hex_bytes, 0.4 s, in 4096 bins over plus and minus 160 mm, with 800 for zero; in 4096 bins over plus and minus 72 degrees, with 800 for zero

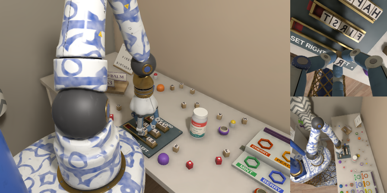R -2 567 631, 1 100 0, 69 0 -72, 13, tips 0 -13 145, 14 6 147, -14 6 147. Base. Camera 1361, 0 56 83, 100 0 0

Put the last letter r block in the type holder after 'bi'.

81680081D7C48167F2FFF800800800800800800800800800800800800
